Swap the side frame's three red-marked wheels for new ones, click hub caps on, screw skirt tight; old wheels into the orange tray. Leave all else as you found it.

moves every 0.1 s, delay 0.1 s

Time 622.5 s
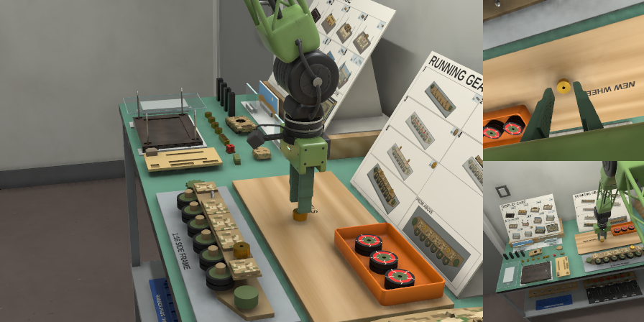C523 R523642521500600500476500597034e465479505

R500502500
R500509500
R500512500
R500509500
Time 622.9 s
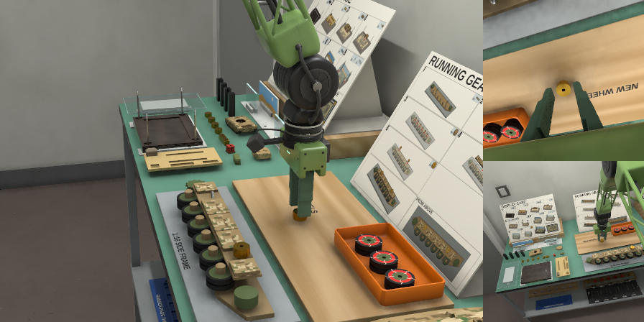C523 R523645521500600500476500597034e466482506

R500505500
hold
hold
hold
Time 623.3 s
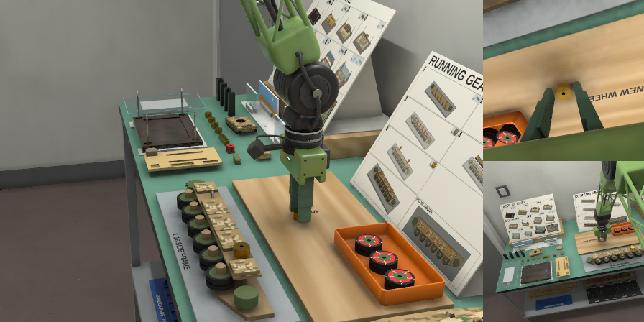C523 R523646521500600500476500597034e466483506

hold
R500500500500500500466
hold
hold
hold
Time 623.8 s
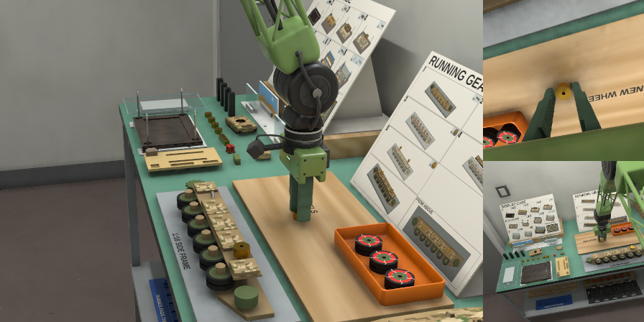C523 R523646521500600500476500597026e466483506

hold
hold
R500496500
R500488500
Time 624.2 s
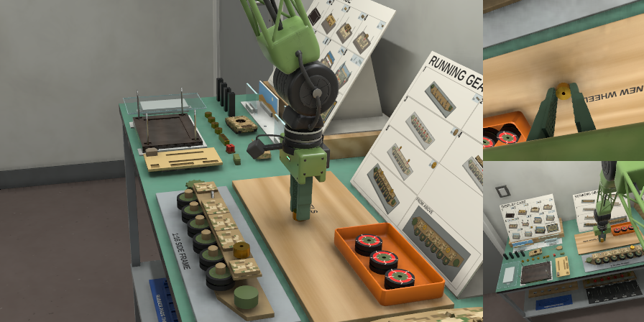C523 R523645521500600500476500597024e466483506

R500482500500498500500
R500480500500493500500
R498481500500488500500
R495483500500485500500
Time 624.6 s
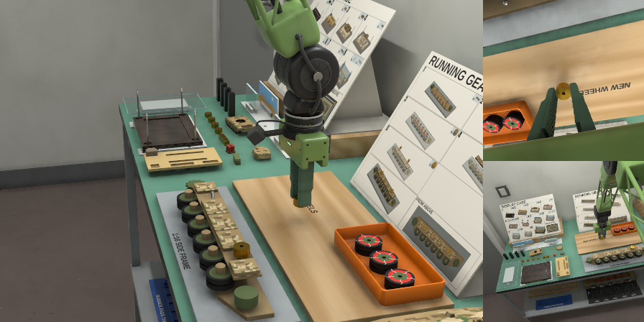C523 R523637521500600500467500594024e464476505

R493484501500483500500
R491485501500482501500
R487488501500483501500
R485491501500483500500
